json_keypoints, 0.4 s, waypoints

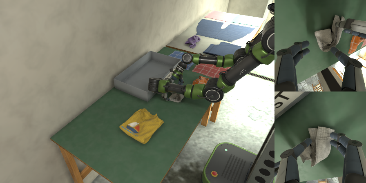R 599 22 35, 3 8 -100, -35 -93 -9, 49, tips 0 -32 145, 12 34 147, -12 34 147. L 566 147 75, -10 -43 -90, -17 -88 44, 57, tips 0 37 145, 12 -37 147, -12 -37 146. Base. Camera 53 1164 1004, 49 -61 -62, -80 -59 -4
{"right": {"points": [595.4, 12.3, 154.9, 611.4, 54.5, 38.5, 587.2, -9.7, 32.3], "thumb": [0.0, -31.8, 145.3], "index": [11.5, 34.3, 147.0], "middle": [-11.5, 34.3, 147.0]}, "left": {"points": [577.5, 199.0, 182.2, 559.3, 113.5, 91.5, 572.5, 181.0, 57.6], "thumb": [0.0, 37.1, 145.1], "index": [11.5, -36.9, 146.6], "middle": [-11.5, -36.5, 146.5]}, "base": [0.0, 0.0, 0.000]}

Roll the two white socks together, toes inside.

{"right": {"points": [585.0, 22.4, 193.4, 589.4, 55.9, 73.7, 581.8, -8.9, 73.1], "thumb": [0.0, -32.3, 145.4], "index": [11.5, 31.3, 146.8], "middle": [-11.5, 30.8, 146.7]}, "left": {"points": [563.2, 259.4, 216.2, 559.2, 167.0, 130.0, 559.4, 237.2, 91.8], "thumb": [0.0, 38.7, 145.2], "index": [11.5, -38.5, 146.6], "middle": [-11.5, -38.3, 146.6]}}
